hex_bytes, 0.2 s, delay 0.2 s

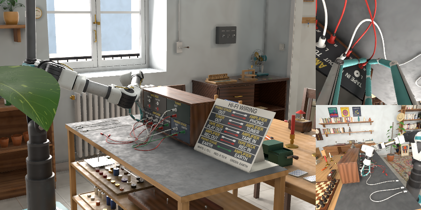R -109 651 2661, 28 95 16, -67 7 74, 4, tips 0 -13 198, 3 4 196, -6 4 198. Base. Camera 700, 0 20 98, 100 0 0

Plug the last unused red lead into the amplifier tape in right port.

7897DF828800800800D958008327DC7C67E57DA82B7E57DA800800800
